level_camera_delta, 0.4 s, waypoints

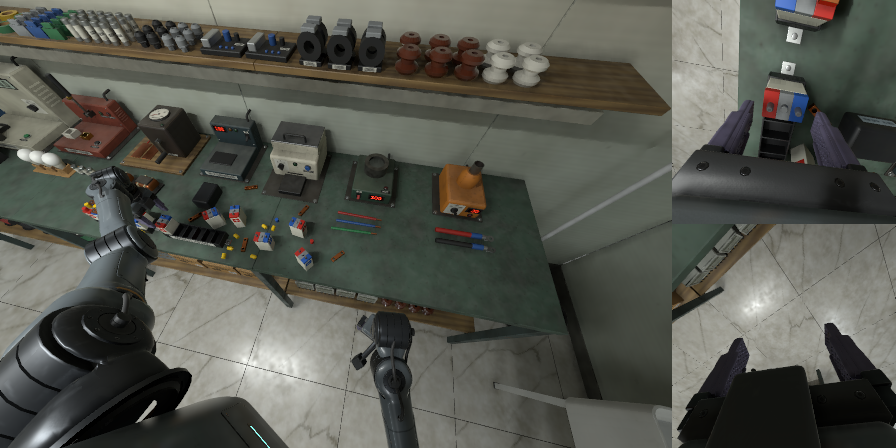R 116 728 46, 0 100 0, 80 0 -60, 94. L -695 735 465, -1 100 -1, 21 1 98, 70. Base. Camera 1743, 0 86 51, 100 0 0

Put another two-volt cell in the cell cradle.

R500499500500500500500 L506488502500489500500 B500500500
